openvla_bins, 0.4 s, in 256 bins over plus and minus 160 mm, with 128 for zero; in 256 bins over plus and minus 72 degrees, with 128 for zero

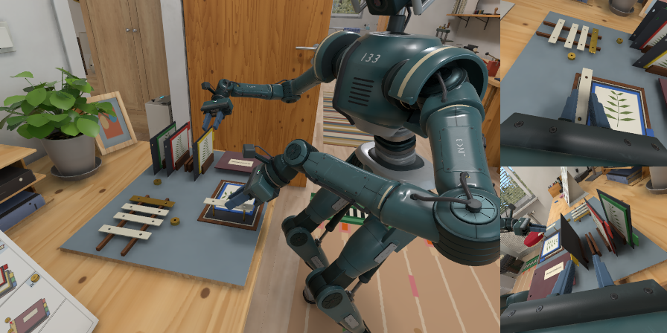R -143 -144 1029, -19 80 -56, -92 6 40, 34. L -43 84 698, -73 50 46, 22 -47 86, 21. Base. Camera 1255, 3 -88 -48

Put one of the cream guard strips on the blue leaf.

60 127 140 125 109 144 79 128 128 128 128 128 128 0 128 128 128
